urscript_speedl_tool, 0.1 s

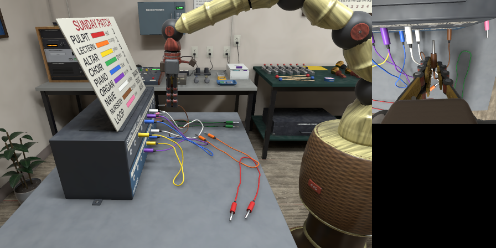R -61 334 938, -4 100 0, 2 0 100, 12. Base. Camera 494, 0 42 91, 100 1 0

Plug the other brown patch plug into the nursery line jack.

speedl(in_tool([0.030, 0.003, -0.001, 0.00, 0.00, 0.00]), a=5)
rq_move(255)
set_base([0.000, 0.000, 0.00])
